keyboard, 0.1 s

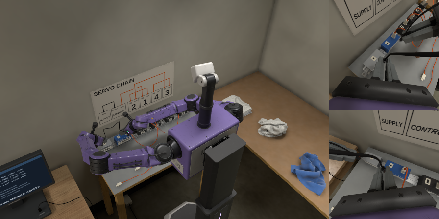R -274 1395 1315, -65 71 26, 37 -1 93, 11. L -377 1394 1252, 31 72 62, 89 0 -45, 11. Base. Camera 1550, 0 67 74, 100 0 0

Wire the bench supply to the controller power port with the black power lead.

R> a6 f9 w9 k1 x11 L> a6 f9 w10 k1 x11
